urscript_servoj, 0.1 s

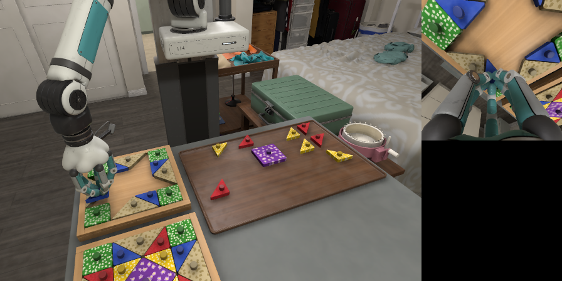R joints 33 58 76 0 46 -35, 594 -350 69, 0 0 -100, 100 3 0, 9, tips 0 -12 147, 13 -4 147, 7 11 148, -7 10 147, -11 -3 147. Torso joints 712. Base. Camera 1124 -172 537, -80 18 -58, 25 97 -4
servoj([0.5810, 1.0076, 1.3299, 0.0020, 0.8032, -0.6079])
rq_move(241)
set_thumb([0.000, -0.012, 0.147])
set_index([0.013, -0.004, 0.147])
set_middle([0.007, 0.011, 0.148])
set_ring([-0.007, 0.010, 0.147])
set_little([-0.011, -0.003, 0.147])
set_torso([0.712])
set_base([0.000, 0.000, 0.0000])

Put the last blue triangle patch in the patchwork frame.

servoj([0.5812, 1.0313, 1.3190, 0.0021, 0.7889, -0.6080])
rq_move(255)
set_thumb([0.000, -0.005, 0.143])
set_index([0.003, -0.001, 0.142])
set_middle([0.002, 0.002, 0.143])
set_ring([-0.003, 0.004, 0.143])
set_little([-0.003, -0.001, 0.142])
